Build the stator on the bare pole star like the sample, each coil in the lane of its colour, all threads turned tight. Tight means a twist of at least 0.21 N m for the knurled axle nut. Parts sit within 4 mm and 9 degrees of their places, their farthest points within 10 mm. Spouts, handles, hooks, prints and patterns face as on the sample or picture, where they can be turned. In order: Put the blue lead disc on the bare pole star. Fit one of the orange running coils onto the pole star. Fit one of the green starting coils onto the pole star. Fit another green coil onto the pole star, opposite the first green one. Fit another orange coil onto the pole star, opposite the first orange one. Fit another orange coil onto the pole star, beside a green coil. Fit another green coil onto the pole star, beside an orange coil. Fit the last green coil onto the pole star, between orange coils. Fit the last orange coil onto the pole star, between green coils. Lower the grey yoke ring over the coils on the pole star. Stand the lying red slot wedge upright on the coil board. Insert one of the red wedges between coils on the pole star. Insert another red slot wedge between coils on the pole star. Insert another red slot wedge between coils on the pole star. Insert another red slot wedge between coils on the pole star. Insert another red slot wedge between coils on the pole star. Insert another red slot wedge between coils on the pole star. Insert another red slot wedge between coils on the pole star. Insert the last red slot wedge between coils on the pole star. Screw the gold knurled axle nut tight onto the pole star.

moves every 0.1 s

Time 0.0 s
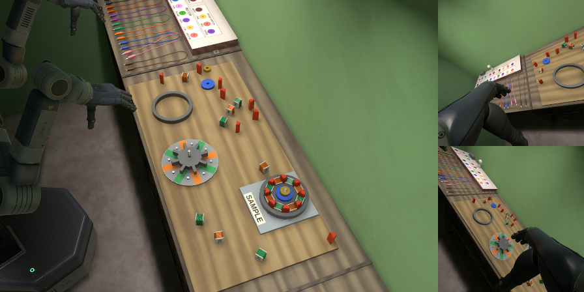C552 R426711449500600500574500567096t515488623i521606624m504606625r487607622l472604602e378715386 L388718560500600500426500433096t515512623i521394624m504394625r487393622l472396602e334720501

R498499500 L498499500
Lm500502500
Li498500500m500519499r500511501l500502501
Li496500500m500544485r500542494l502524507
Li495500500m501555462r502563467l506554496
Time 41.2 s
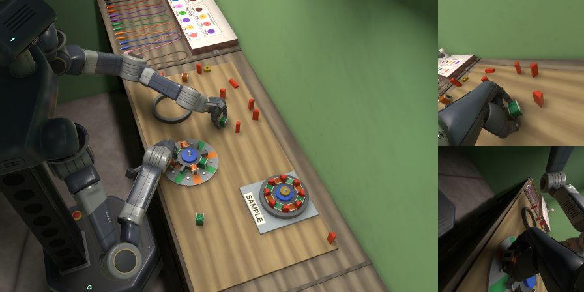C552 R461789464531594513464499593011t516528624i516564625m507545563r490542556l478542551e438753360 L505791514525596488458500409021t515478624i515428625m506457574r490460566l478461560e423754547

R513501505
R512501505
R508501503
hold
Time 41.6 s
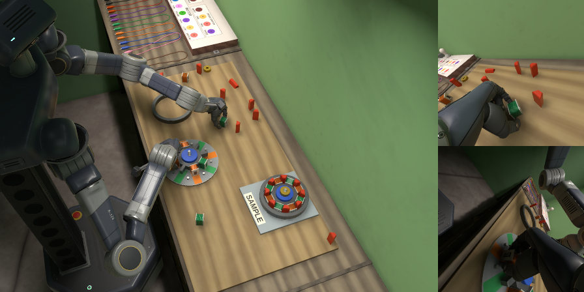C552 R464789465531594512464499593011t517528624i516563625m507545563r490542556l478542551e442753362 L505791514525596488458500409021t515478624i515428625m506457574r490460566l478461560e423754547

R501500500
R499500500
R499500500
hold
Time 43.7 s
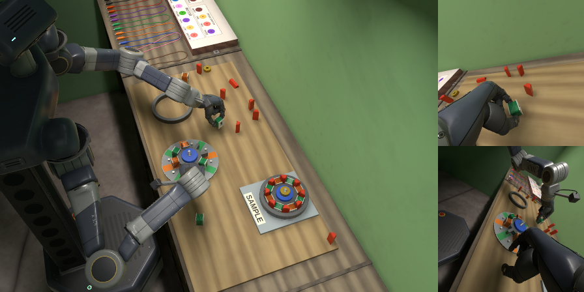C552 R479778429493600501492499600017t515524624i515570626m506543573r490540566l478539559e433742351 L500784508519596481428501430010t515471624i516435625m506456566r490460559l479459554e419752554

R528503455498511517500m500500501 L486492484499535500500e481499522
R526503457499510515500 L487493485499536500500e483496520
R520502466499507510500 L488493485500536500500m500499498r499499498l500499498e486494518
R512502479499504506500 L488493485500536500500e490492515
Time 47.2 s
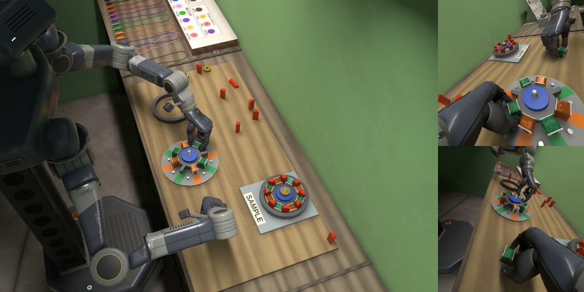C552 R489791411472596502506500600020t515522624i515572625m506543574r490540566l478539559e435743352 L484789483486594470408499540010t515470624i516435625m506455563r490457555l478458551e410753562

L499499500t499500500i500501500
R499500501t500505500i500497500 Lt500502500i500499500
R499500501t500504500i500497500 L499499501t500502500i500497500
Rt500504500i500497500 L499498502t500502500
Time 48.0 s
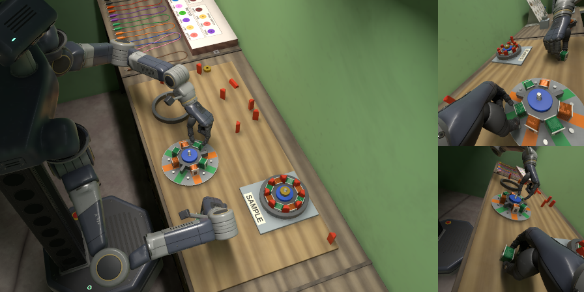C552 R489791411472596502506500600010t515530624i516567625m506543574r490540566l478539559e436743352 L484783487487594469408499538016t514475624i515431625m506456567r490458557l478459552e410751564

R497491503500502500500t502517494i502482494 L495477544500485500500i500499500m500500506r500501504l501501504e478491522
R492485512500512499500i502483495m500500497r500500497l501500497 L490486554501476500500m500499504r500502507e466500522
R487482520500523499500t501517495i502483495m500500497r500500497 L486496558501469500500m500500502r500501505l500501504e459508517
R483486524500530500500t502517495m500500497l501500498 L485501556501465500500m500500502l500501504e460512511
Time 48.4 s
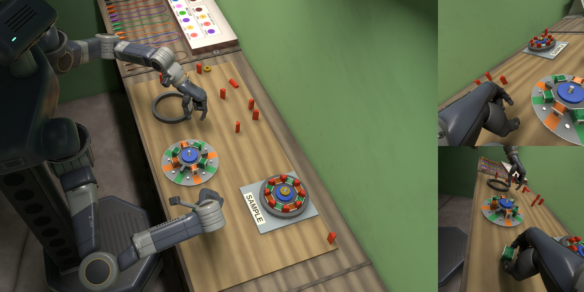C552 R486785417474596508530500596009t515531624i515566625m506544569r490540562l479540556e429743350 L480778511500595468400499499017t514475624i515430626m506456571r490460565l478461557e396751573

R483491524500535500500m500500497r500500497l500500498 L485502554501464500500m500500502r500500502e466512505
R485493522501538500500m500500497r500500497l500500498 L487502552502463500500e473512501
R486494521501538500500 L487502551502463501500m500500502e480510498
R486494521500538501500m500500497r500501498l500501498e477506500 L487502550501463501500e486509497
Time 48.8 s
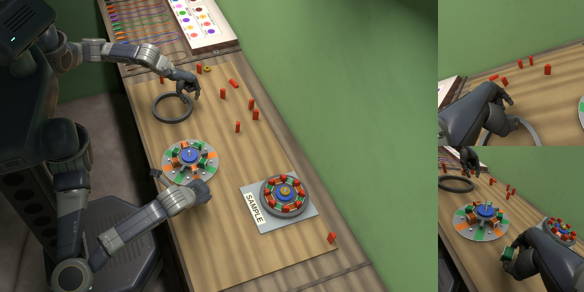C552 R479783427482596521577500564009t515531624i515566625m507544566r490540559l479540554e414745347 L475778534517595474416499445017t514475624i515430626m506456574r490460566l478461559e382756574

R485494522500537501500e487515506 L488502550501463501500e492507496
R485494522500537500500e497525514 L488502552502463501500e497505497
R486494522500538500500m500501498r499501499l500501499 L487502554502463502500e500503498
R487494522500538500500 L487502554501466502500e500502499
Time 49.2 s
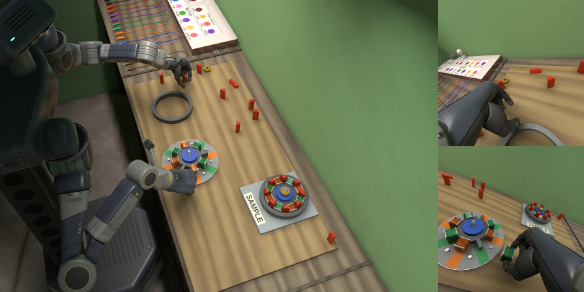C552 R473780438496596527599501513009t515531624i515566625m507544563r490541557l478541552e412756353 L470779558526596487458500409017t514475624i515430626m506456574r490460566l478461559e379758573

R487494522500537499500 L488502552501470501500
R487500522500535500500r500501499l500501499 L491502540501479501500
R486508522499534500500 L494501526500487501500e500497502
R488516516499525500500 L496500515500493501500e500496503
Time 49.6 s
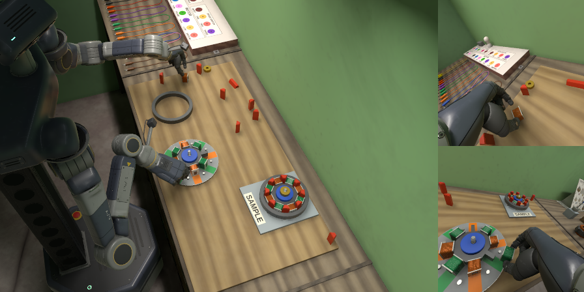C552 R468781448511596527593500463009t515531624i515566625m507545563r490542556l478542551e429774376 L467780574528596495486499401017t514475624i515430626m506456574r490460566l478461559e379759573

R492522508499511501500
R497518501499503501500 L499499499
R499508499
R499502499
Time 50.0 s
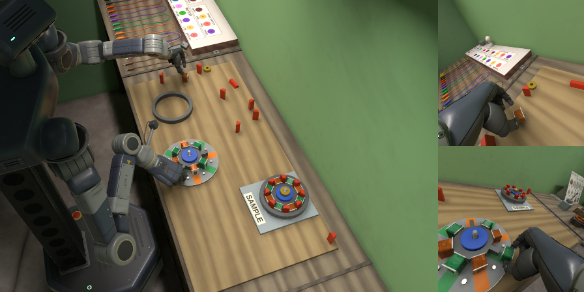C552 R467787449512596525590500457009t515531624i515566625m507545563r490542556l478542551e428775379 L466780575527596496487499401017t514475624i515430626m506456574r490460566l478461559e379758573

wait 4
R499500499
hold
L499499499
hold
hold
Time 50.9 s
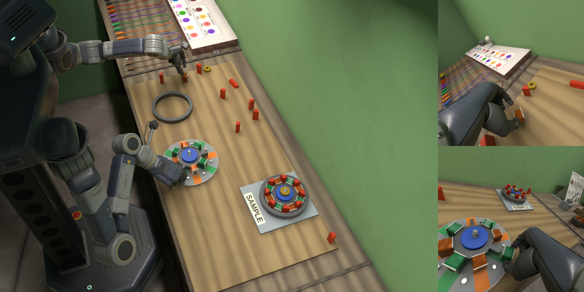C552 R467787449512596525590500457009t515531624i515566625m507545563r490542556l478542551e428775379 L467780575527596496487499401017t514475624i515430626m506456574r490460566l478461559e379758573

R500503499504500497500 L499504499t501503500i500498500
R499506500508499495500 L499511499
R499505501 L499518498
R501502504502500499500 L499522498501500499500
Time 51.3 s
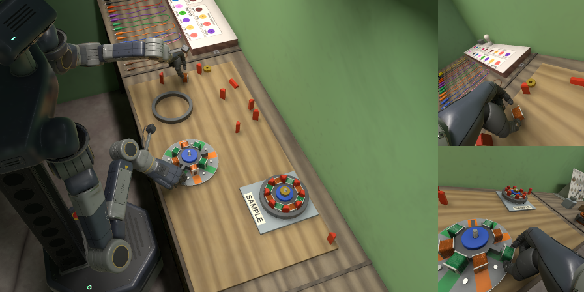C552 R468789449516593532591499458009t515531624i515566625m507545563r490542556l478542551e426772372 L466785574527596496487499401021t515478624i516429626m506456574r490460566l478461559e377760571

R503501507 L499520500e494507495
R504501509 L499514500e497503498
R505501511 L499506500
R505501512
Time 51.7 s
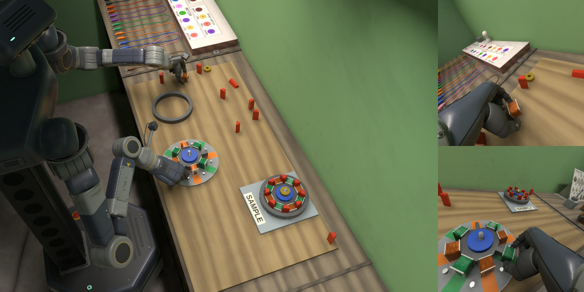C552 R469789453516593532591499458009t514531624i515566625m507545563r490542556l478542551e427775377 L466791574528596497486500401021t515478624i516428626m506456574r490460566l478461559e375763570

R505501512
R505501511
R504501508
hold
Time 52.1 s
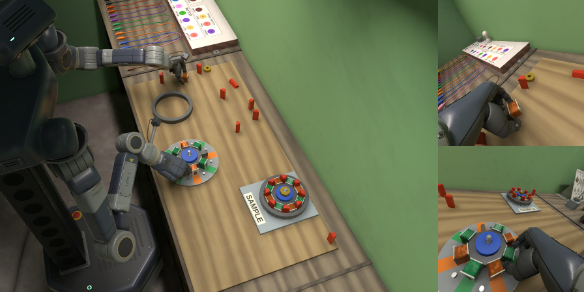C552 R471789457516593532591499458009t513531624i515566625m507545563r490542556l478542551e427778383 L466791574528596497486500401021t515478624i516428626m506456574r490460566l478461559e375763570

R500500500
R499500498
R499500498
hold
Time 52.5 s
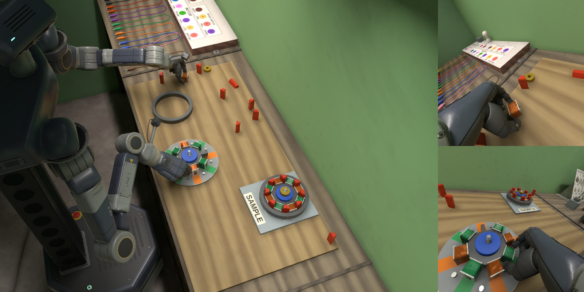C552 R471789456516593533591499458009t514531624i515566625m507545563r490542556l478542551e427778382 L466791574528596496487500401021t515478624i516428626m506456574r490460566l478461559e375763570

L499499499
hold
Rt503512496i502487496r500501500 Lt500496500i500504500
Rt501504499i501495499 L499500500t500495500i500505500
Rt500499500i500501500r500499500 L499501500500500501500t500495500i500505500
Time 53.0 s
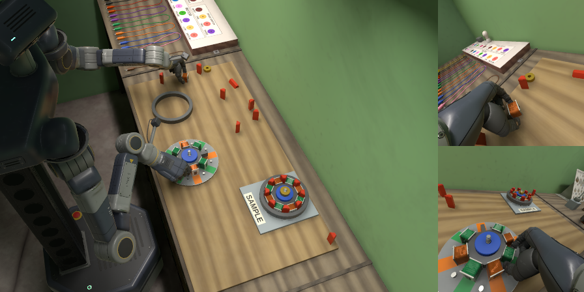C552 R471789456516593532591499458010t514530624i515566625m507545563r490543556l478542551e427777382 L466791574528596496487500401017t515475624i516431626m506456574r490460566l478461559e375763570

R499499499t500498500i500502500r500499500 Lt500496500i500505500
R499499498t500498500i500503500 Lt500496500i500505500
R499498498 Lt499500500i500502500
R498496498i500501500 Lt500493498i500507497m500501499r500500499l501500499
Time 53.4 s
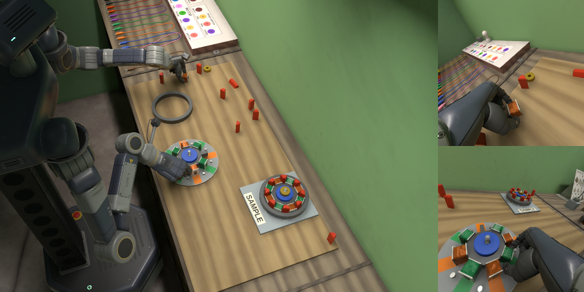C552 R471789456516593532591499458014t514527624i515570625m507545563r490542556l478542551e427777382 L466791574527596496487500401013t515473625i516435626m506456574r490460566l478461559e375763570

R497489496i500498500 Lt501486496i502514495m500500497r500500497l501500497
R498480492500499500500t500498500i500498500m500499502r500500502l500499501 Lt502481494i503518494
R507470486498491501500t501497500i500499500m500499506r500500504l500499503 Li503517495m500500497r500500497l501500497
R517463482496482502500i500501500m500499507r500499503 Lm500500497r500500497l501499498
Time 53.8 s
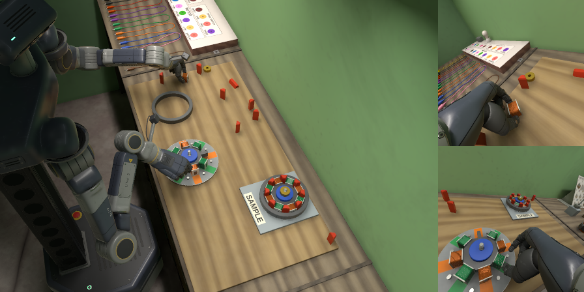C552 R473778451511594532594500467015t514525624i515568625m507543567r490542559l478541553e428777382 L466792574527596496487500401010t515471624i516436625m507456571r490460562l479461556e375763570

R525467483494474501500m500500506l501498504 L500495498m500500497r500500497l501499498
R529474486493468501500m500500505r500500502l500499503e521473472 L501490496500501500500i502518494m500500497r500500497l500500498
R530479488492466500500m500500502r500500502l500500503e519469470 L505484483500508500500
R528480489492466499500m500500502l500500503e517469475 L510481469500517500500m500500497r500499497l500500498
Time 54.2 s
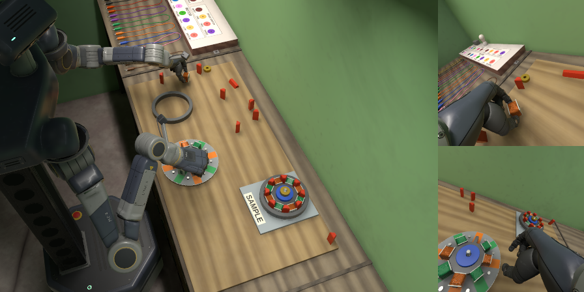C552 R485767445497598522599500515016t515525624i515569625m507543572r490541561l478540557e437767372 L468787569526596494478500402010t515471624i515436625m507456568r491460559l479461553e377761571

R526481489493466498500m500500502r500500502e515471480 L513482458500526500500
R525481490493466498500r500500502 L515486452500533500500m500500497
R525481490494466496500r500500502 L516489452500536500500m500500497r499499499l500499499e507491506
R526481490494466495500r500500502l501500501 L515491456499537500500e507488507
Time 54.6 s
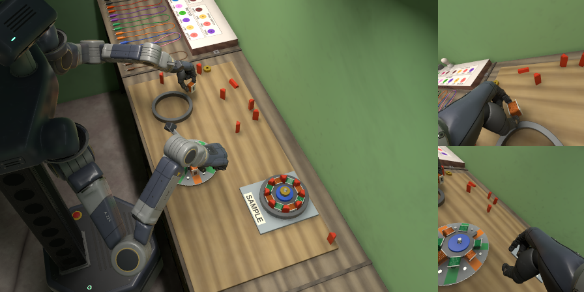C552 R495760441493599510582500557016t515525624i515569625m507543574r490541563l478540558e445754365 L474781551521596484439500421010t515471624i515436625m507456564r490459557l479460552e381757573

R528480489494467495500r500500502 L514492458499537500500e508487507
R528480489495468494500l501499501 L514493459499537499500m500499499r500499499l500499499e512487506
R524483491497475495500r500499501 L514494460499536499500e516486505
R517487493499484496500 L514494461499536500500
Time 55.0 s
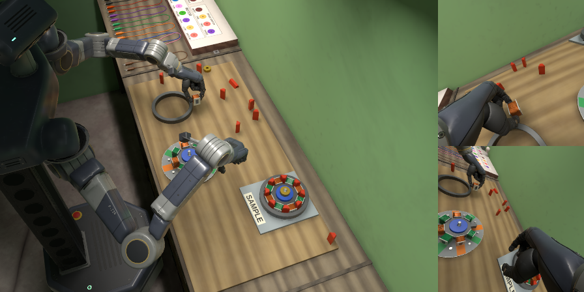C552 R509751435499600500546500589016t515525624i515569625m507543574r490540566l479539560e454743365 L481778530507596474404499472011t515471624i515436625m507455562r490458556l478459551e386751576

R508492496500492498500 L514495461500537500500
L514496460499537499500
R499500499 L514496460499537499500
L515497460499537500500
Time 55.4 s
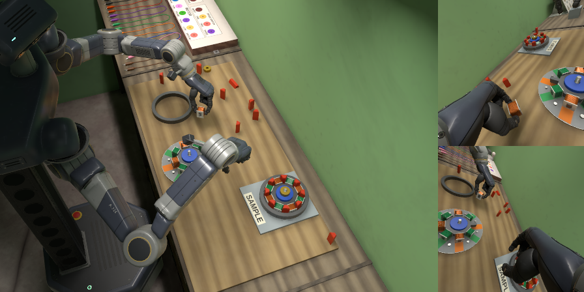C552 R511750435500600501542500591016t515525624i515569625m507543574r490540566l479539560e456741366 L487777512491596474404499529011t515471624i515436625m507455562r490458556l478459551e399746574

L515498458499536500500
L515499456500536499500e546488472
L515500453500537499500e549486463
L516501451499536500500e549487452
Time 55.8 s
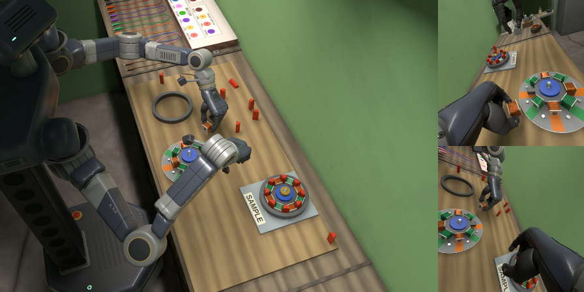C552 R511750435500600500542500591016t515525624i515569625m507543574r490540566l479539560e455741366 L494777492478596483435499576011t515471624i515436625m507455562r490458556l478459551e420740561

L515509452499533500500e545489444
L513518457500529499500e537491440
L507522472500519499500e522497455
L501523489500507499500e507504479
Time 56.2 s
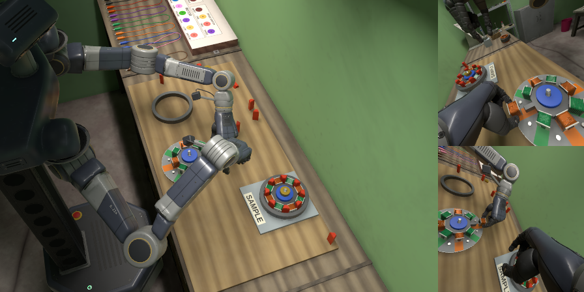C552 R511750434500600501543500590016t515525624i515569625m507543574r490540566l479539560e455741366 L499785476473596491466499594011t515471624i515436625m507455562r490458556l478459551e436737538

L499515500500501499500
L499505502
hold
hold
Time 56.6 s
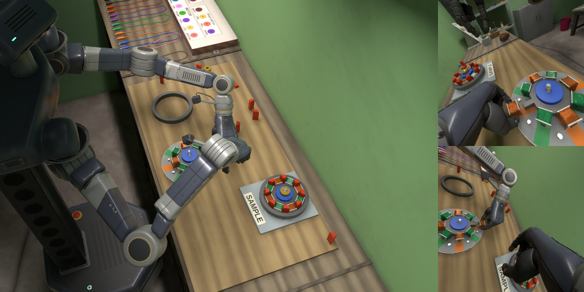C552 R511750435500600501542500591016t515525624i515569625m507543574r490540566l479539560e455741366 L499788476474596491466500594011t515471624i515436625m507455562r490458556l478459551e436738537

L498502501499500503500
L496504502497500505500
L494503501
L492501499499500501500
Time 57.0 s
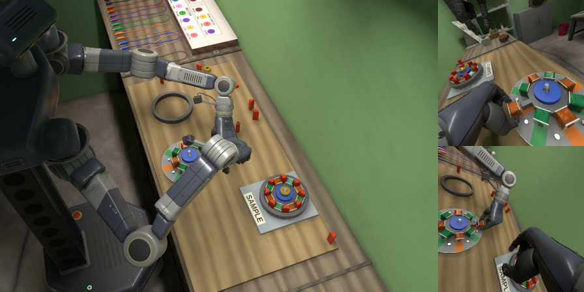C552 R511750434500600501543500590016t515525624i515569625m507543574r490540566l479539560e455741366 L498789476469594488466501594011t515471624i515436625m507455562r490458556l478459551e436739536

L490500498
L489500497
L487500497
L485500496
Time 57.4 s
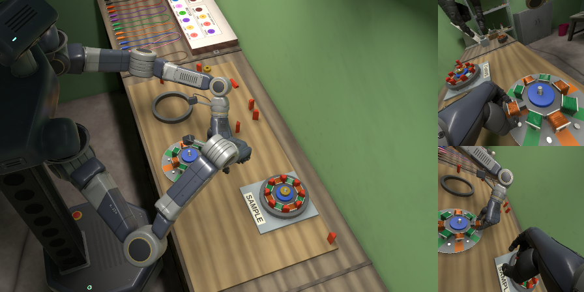C552 R511750435500600501543500591016t515525624i515569625m507543574r490540566l479539560e455741366 L494789475469594488466501594011t514471624i515436625m507455562r490458556l478459551e434741539

L485501495
L486501495
L489500497
L494500499500500501500
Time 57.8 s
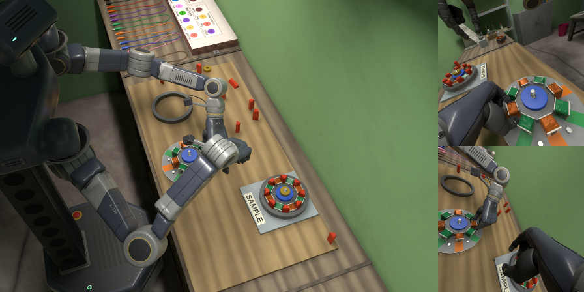C552 R511750435500600501543500591016t515525624i515569625m507543574r490540566l479539560e455741366 L491789474470594488466501594011t513471624i515436625m507455562r490458556l478459551e432744542

L497500499
L499499500
L499499500
hold
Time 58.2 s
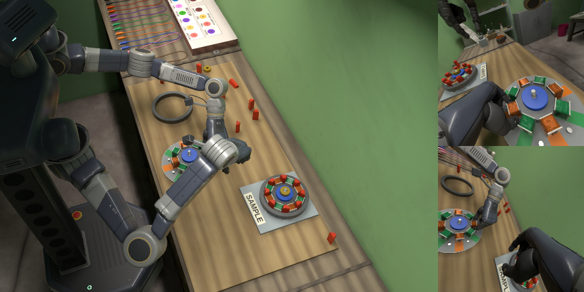C552 R511750434500600501543500591016t515525624i515569625m507543574r490540566l479539560e455741366 L491789474469594488466500594011t514471624i515436625m507455562r490458556l478459551e432743541

hold
R494503509500497499500t500503500i500497500 L499499500t503487497i502513496r500499500
R491505516500494499500 Lt501496499i501505499
R493503512500495500500t500501500i500498500 L499499501t500501500i500499500r500501500
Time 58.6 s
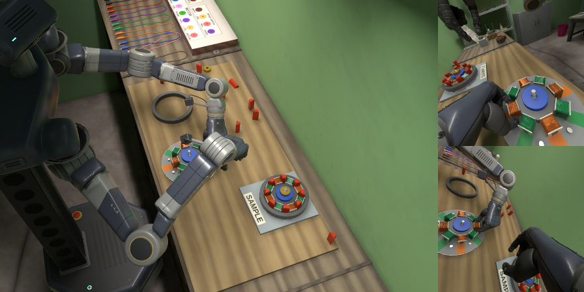C552 R509751439500600501538499593013t515527624i515567625m507543574r490540566l479539560e456742367 L491789474469594488466500594012t514472624i515435625m507455562r490457556l478459551e432743541

Rt500504499i500496499 L499499501t500502500i500498500r500501500
Rt501510498i501489498m500500498r500501498l500500498 L500498501t500503500i500497500
Rt500501500i500498500m500501500r499500500l500500499 L501495501t500502500
Rt501506499i501494499m500500499r500500499l500500499 L503488502
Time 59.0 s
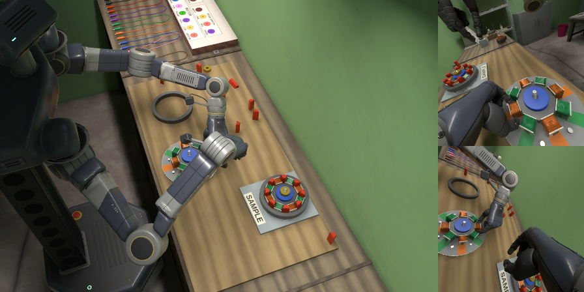C552 R508751439500600501537499593003t515533623i516560624m507543573r490540565l479539559e456742368 L492788474469594488466500594016t514475624i515432625m507455562r490458556l478459551e433743541

Rt500494502i499506502m499500502r500500502l500500501 L504481506i500499500m500501505r500501502l501502502
Ri499505501 L497476519500499498500t501501500i500499500m500501506r500501506l500502505e497489517
R497501504500499499500r500500501 L488475533500497497500m500500506l500501504
R488507523501492499500 L477484543500495496500m500500505l500500503
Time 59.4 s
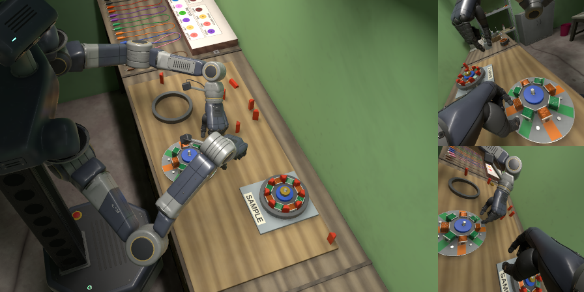C552 R508752439500600501536499593011t515528625i515565625m506543575r490540566l479539559e456743368 L491779482471595488464501593017t514475624i515430626m507456568r490460561l478461555e430739548

R479514541502485499500 L469495547499494494500m500501505r500501503e460516545
R476517549503482499500 L466501548499494493500r500500502l500500502e453517543
R475518550503481499500 L466501546500493493500m499500502r500500502
R475518549503481500500e512508525 L466501545500492493500m499500502r500500502l500500502
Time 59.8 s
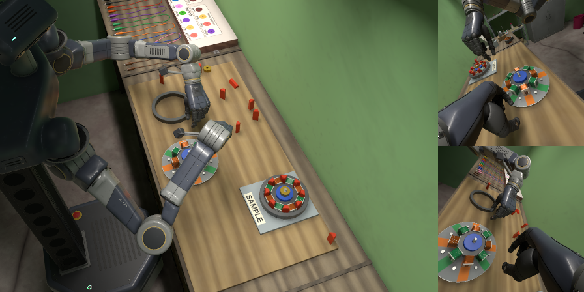C552 R497760462501600505507495600012t515527625i515566625m506543575r490540566l479539559e460748377 L475778505485598484453507588017t515476624i515430625m506457573r490460564l478460557e409747567

R476518548503481500500e512506526 L467502546500492492500
R476518549503482500500e512507529 L467503546501492492500l501500502
R476518549503482500500e512507533 L466503546501492493500r500500501
R476518548503481501500e511505535 L466503546501493493500
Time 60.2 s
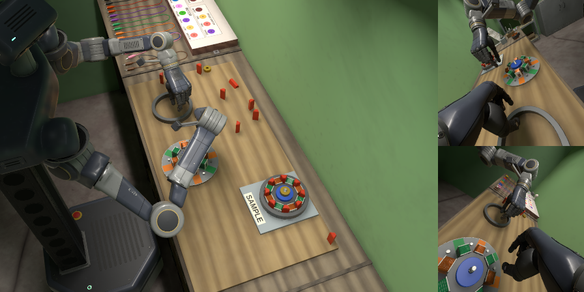C552 R487769484498600509479491597012t515527625i515566625m506543575r490540566l479539559e465751390 L461779526499599484444513582017t515476624i515430626m506457574r490460566l479460559e382756574

R476518548504481501500e510503537 L467504546501493493500
R476518549504482501500e509502540 L468505545501493494500
R476518549503482501500e508501544 L469505542501494495500
R477518548503482501500e506499546 L476504532501496497500l500501500
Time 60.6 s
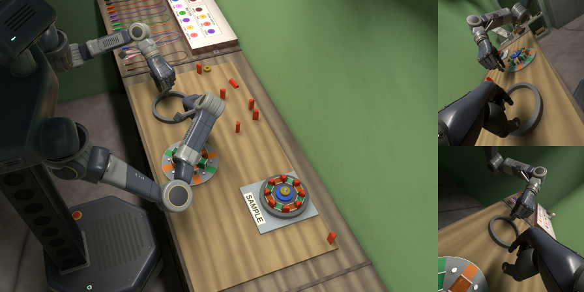C552 R476777507493599512452486586012t515527625i515566625m506543575r490540566l479539559e470752408 L448781545510598486437518576017t515476624i515430626m506457574r490460566l479460559e359762570

R479516545503482501500e503497546 L485502522501498498500
R484512534502486501500e500496537 L493501510
R489508521502492500500e499497525 L498500502
R494503509502496500500
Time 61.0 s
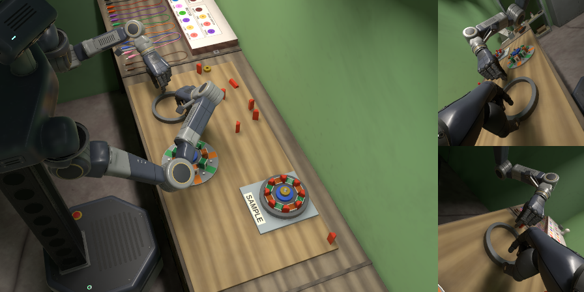C552 R469782520489599513437483576012t515527625i515566625m506543575r490540566l479539559e470750424 L445782549512598486437518575017t515476624i515430626m506457574r490460566l479461559e354762568

L499499498
R499499499
hold
R499500499 Lt501497501i500503500
R500504498 L500503499t500497500i500505499m500499500
